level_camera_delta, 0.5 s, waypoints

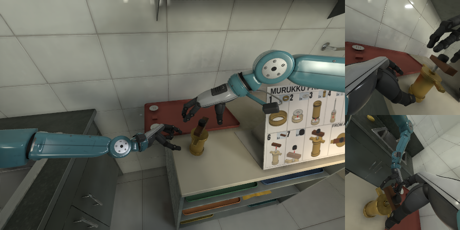R 101 281 310, -8 99 15, -99 -9 10, 96, tips 15 -12 123, 24 104 125, 6 106 125. L 24 397 321, 91 41 -9, -10 0 -99, 44, tips 15 -6 124, 15 -88 126, 6 -43 74. Base. Head -10 40. Camera 455, 0 64 77, 100 0 0

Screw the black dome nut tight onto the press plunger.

R502499500516431502500t500500501i500502500m500500500 L483423510498510492501t500500500i501500500m500500500
